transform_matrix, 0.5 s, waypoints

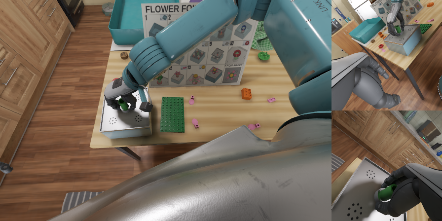R 401 11 100, 0 1 -100, 53 85 1, 29, tips 15 24 124, 24 69 125, 6 68 125. L 291 324 162, -14 -13 -98, -76 65 2, 28, tips 15 -17 124, 15 -77 126, 7 -43 74. Base. Camera 147 -26 489, 42 -19 -89, -41 -91 0
right matrix: -0.850 0.527 0.003 0.401 0.527 0.850 0.006 0.011 0.000 0.007 -1.000 0.100; gripper: 0.029; thumb: 0.015 0.024 0.124; index: 0.024 0.069 0.125; middle: 0.006 0.068 0.125
left matrix: -0.640 -0.756 -0.137 0.291 -0.744 0.654 -0.134 0.324 0.191 0.016 -0.982 0.162; gripper: 0.028; thumb: 0.015 -0.017 0.124; index: 0.015 -0.077 0.126; middle: 0.007 -0.043 0.074
base: 0.000 0.000 0.000

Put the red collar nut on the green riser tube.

right matrix: -0.845 0.535 0.005 0.420 0.535 0.845 0.007 0.011 -0.001 0.009 -1.000 0.174; gripper: 0.051; thumb: 0.015 0.014 0.124; index: 0.024 0.080 0.125; middle: 0.006 0.079 0.125
left thumb: 0.014 -0.016 0.124; middle: 0.007 -0.043 0.075
